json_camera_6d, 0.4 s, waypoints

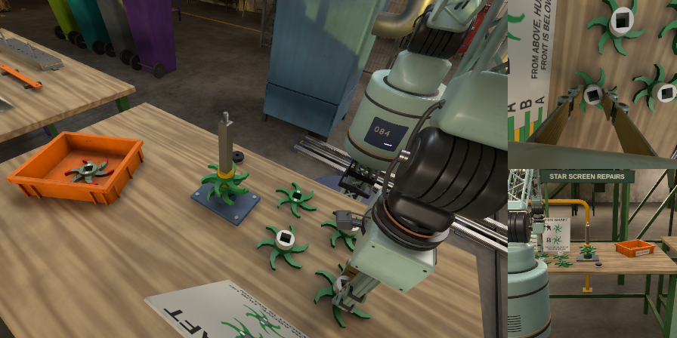R 197 252 495, -8 73 67, 49 -56 67, 47. Base. Camera 1320, 8 -73 -68
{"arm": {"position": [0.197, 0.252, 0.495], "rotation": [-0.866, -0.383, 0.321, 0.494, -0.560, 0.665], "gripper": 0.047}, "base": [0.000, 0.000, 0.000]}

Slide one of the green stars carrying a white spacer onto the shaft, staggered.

{"arm": {"position": [0.198, 0.237, 0.481], "rotation": [-0.865, -0.390, 0.316, 0.495, -0.560, 0.664], "gripper": 0.027}, "base": [0.000, 0.001, 0.001]}
